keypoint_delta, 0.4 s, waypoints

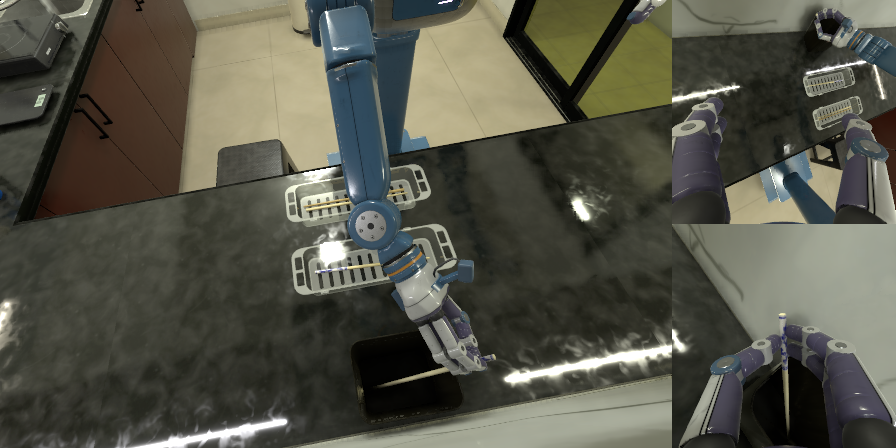R 149 510 66, 54 41 -74, -45 -60 -66, 3, tips 0 -11 146, 12 9 147, -12 9 146. L 434 274 421, -35 82 -45, -94 -30 18, 126, tips 0 75 145, 12 -74 147, -12 -74 147. Camera 668, -7 86 50, 100 8 0

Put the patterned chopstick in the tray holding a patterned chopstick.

R567382522461533497473534503t500505498i500496498m500496498 L500500500500500500500500500
